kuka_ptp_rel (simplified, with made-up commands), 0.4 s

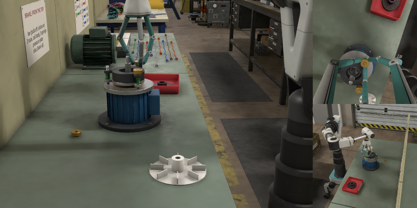R joints 113 57 -107 108 -80 87 68, 469 -224 179, 0 0 -100, -95 33 0, 25, tips 0 -18 199, 17 8 199, -16 10 199. Torso joints 328. Base. Camera 429 1027 466, -1 -95 -32, -100 1 -1

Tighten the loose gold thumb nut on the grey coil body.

PTP_REL {A1 1.69, A2 0.04, A3 1.17, A4 0.03, A5 1.11, A6 1.85, A7 -0.38}
GRIP(41.6)
SET_thumb({thumb_x 0.0, thumb_y -11.0, thumb_z 0.4})
SET_index({index_x 9.2, index_y 4.7, index_z 0.4})
SET_middle({middle_x -8.2, middle_y 5.0, middle_z 0.2})
